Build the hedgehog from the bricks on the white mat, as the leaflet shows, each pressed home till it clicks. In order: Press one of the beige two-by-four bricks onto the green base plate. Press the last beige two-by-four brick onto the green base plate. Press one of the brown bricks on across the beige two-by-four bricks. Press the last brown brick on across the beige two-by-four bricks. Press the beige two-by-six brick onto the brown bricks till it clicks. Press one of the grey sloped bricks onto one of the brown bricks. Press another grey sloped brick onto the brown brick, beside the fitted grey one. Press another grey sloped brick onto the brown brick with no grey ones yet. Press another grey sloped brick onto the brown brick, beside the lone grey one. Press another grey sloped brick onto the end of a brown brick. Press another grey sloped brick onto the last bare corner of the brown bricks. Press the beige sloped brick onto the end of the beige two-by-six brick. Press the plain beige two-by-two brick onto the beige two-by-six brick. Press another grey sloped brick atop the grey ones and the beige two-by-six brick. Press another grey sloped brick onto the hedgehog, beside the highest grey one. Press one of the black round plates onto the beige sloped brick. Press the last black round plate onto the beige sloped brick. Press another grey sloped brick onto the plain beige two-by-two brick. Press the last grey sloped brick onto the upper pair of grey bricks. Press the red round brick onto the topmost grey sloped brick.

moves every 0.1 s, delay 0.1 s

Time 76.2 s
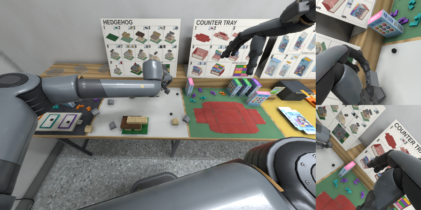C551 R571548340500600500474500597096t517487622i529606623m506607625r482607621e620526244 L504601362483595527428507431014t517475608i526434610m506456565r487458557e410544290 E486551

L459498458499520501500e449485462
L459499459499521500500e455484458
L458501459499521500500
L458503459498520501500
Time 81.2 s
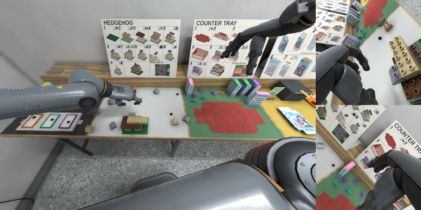C551 R571548340500600500474500597096t517487622i529606623m506607625r482607621e620527244 L466601338499597524403505475022t517481607i526427609m506456574r487460566e385530262 E486551

L490503552488493499500e524510538
L490506551488493499500e526515537
L491513544489494499500e526518533
L493519535492495499500
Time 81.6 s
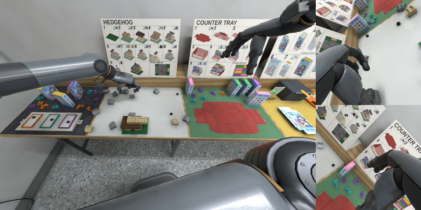C551 R571548340500600500474500597096t517487622i529606623m506607625r482607621e620526244 L462603360499600505406501465022t517481607i526427609m506457575r487460567e396536278 E486551

L495520521496496500500
L497517509499498500500
L498509503
hold
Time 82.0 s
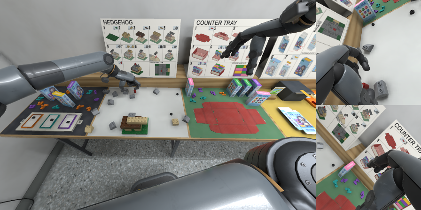C551 R571548340500600500474500597096t517487622i529606623m506607625r482607621e620527244 L461611367500600499408499462022t517481607i526427609m506457575r487460567e400542283 E486551

L499500500
hold
hold
hold
L499511500500501500500
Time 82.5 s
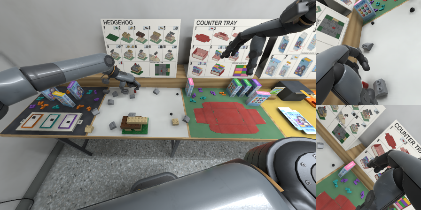C551 R571548340500600500474500597096t517487622i529606623m506607625r482607621e620527244 L461611368500600500408500462022t517481607i526427609m506457575r487460567e400542283 E486551

L498521500500502500500
L499522500
L500517500
L500512499e502503500
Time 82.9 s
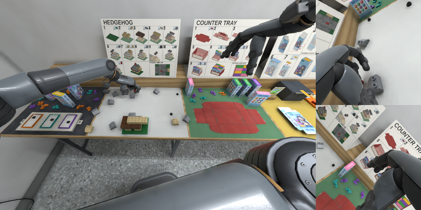C551 R571548340500600500474500597096t517487622i529606623m506607625r482607621e620527244 L460619368500600500407500463022t517481607i526427609m506457575r487460567e401547284 E486551

L499507499e501500501
L500503500
L500502500
hold
